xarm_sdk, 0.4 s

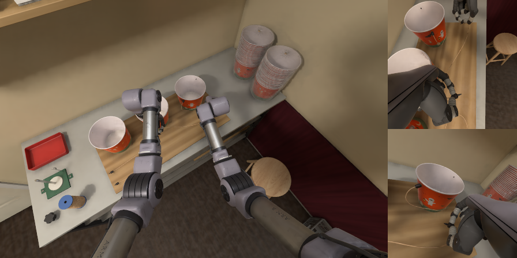R 639 -194 119, 0 15 -99, 95 -31 -5, 0, tips 15 36 108, 21 54 110, 5 45 62, -12 43 56, -28 41 51. L 544 77 166, -60 16 -78, -64 49 59, 0, tips 15 -36 108, 21 -54 110, 5 -45 63, -12 -42 56, -28 -40 51. Base. Camera 219 -16 859, 41 -10 -91, -24 -97 0
right.set_servo_cartesian([639.1, -193.9, 118.6, -177.2, -8.1, 71.4])
right.set_gripper_position(0)
right.move_thumb(14.6, 36.3, 108.0)
right.move_index(21.4, 53.6, 110.0)
right.move_middle(5.0, 45.1, 62.3)
right.move_ring(-11.8, 43.3, 55.8)
right.move_little(-27.8, 40.5, 50.6)
left.set_servo_cartesian([544.5, 77.2, 165.7, 142.7, -11.0, -118.9])
left.set_gripper_position(0)
left.move_thumb(14.8, -36.2, 108.3)
left.move_index(21.5, -54.3, 110.3)
left.move_middle(5.0, -44.5, 63.2)
left.move_ring(-11.7, -42.0, 56.4)
left.move_little(-27.6, -39.6, 51.1)
base.move(0.0, 0.0, 0.0)

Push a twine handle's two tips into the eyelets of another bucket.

right.set_servo_cartesian([638.8, -191.0, 118.1, -177.2, -8.1, 71.4])
right.move_thumb(21.9, 59.4, 93.9)
right.move_index(19.4, 30.6, 89.0)
right.move_middle(5.0, 45.1, 62.2)
right.move_ring(-11.7, 43.3, 55.8)
right.move_little(-27.5, 40.1, 51.0)
left.set_servo_cartesian([543.9, 80.3, 165.5, 142.7, -11.0, -118.9])
left.set_gripper_position(2)
left.move_thumb(19.3, -58.9, 93.4)
left.move_index(19.5, -31.5, 91.9)
left.move_middle(5.0, -44.6, 63.1)
left.move_ring(-11.5, -41.3, 56.9)
left.move_little(-27.3, -39.3, 51.9)
base.move(-13.5, 77.5, -0.1)
